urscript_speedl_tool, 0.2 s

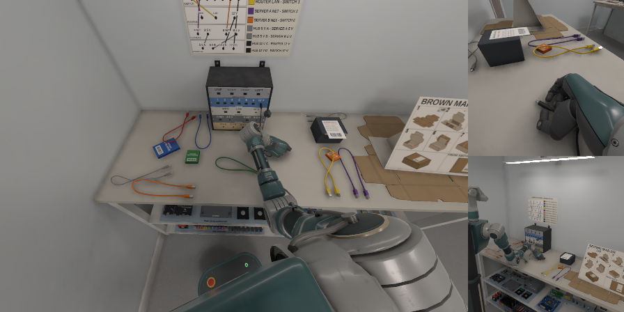R 227 634 504, 35 80 49, 83 -1 -56, 7, tips 17 31 107, 18 63 108, 6 43 74, -10 40 66, -21 39 60. Base. Camera 634, 0 82 58, 100 0 0

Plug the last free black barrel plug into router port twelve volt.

speedl(in_tool([-0.001, -0.002, -0.001, -0.27, 0.04, 0.42]), a=5)
rq_move(235)
set_thumb([0.000, 0.000, 0.000])
set_index([0.000, 0.000, 0.000])
set_middle([0.000, 0.000, 0.000])
set_ring([0.000, 0.000, 0.000])
set_little([0.000, 0.000, 0.000])
set_base([0.000, 0.000, 0.00])
